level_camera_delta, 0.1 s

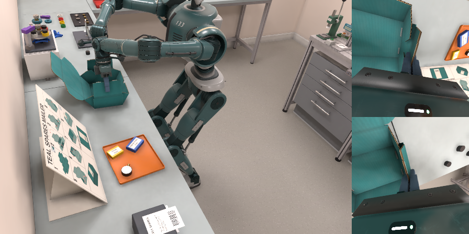R -335 803 1361, -9 96 25, -32 -27 91, 2. L -258 804 1139, 10 96 -26, 31 -28 -91, 2. Base. Camera 915, 5 64 77, 100 -8 0

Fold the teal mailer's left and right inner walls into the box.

R492508524497499498498 L508507476503500502498 B500500500
